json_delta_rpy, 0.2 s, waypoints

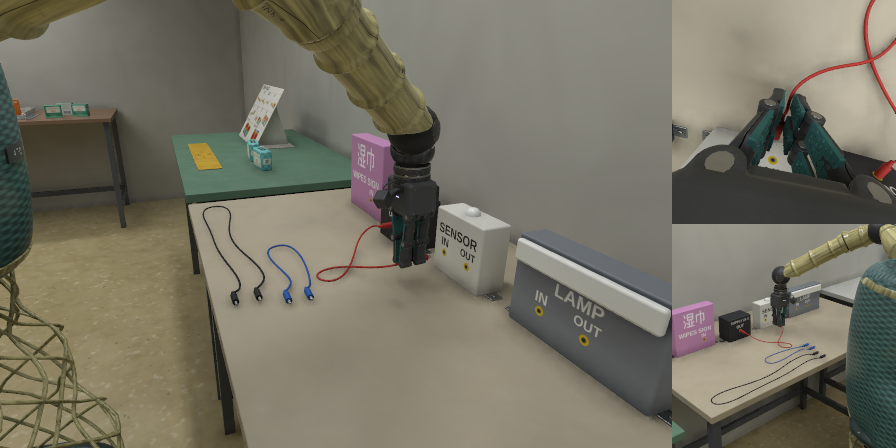R 862 -136 58, 4 1 -100, -17 98 0, 10. Base. Camera 557 -849 400, 21 91 -35, 97 -22 0

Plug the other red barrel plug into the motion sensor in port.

{"arm": {"position": {"x": 4.2, "y": -1.1, "z": -1.3}, "rotation": {"roll": -0.3, "pitch": -0.1, "yaw": 0.0}, "grip": 0.00}, "base": {"forward": 0.2, "left": 0.0, "turn_left": 0.0}}
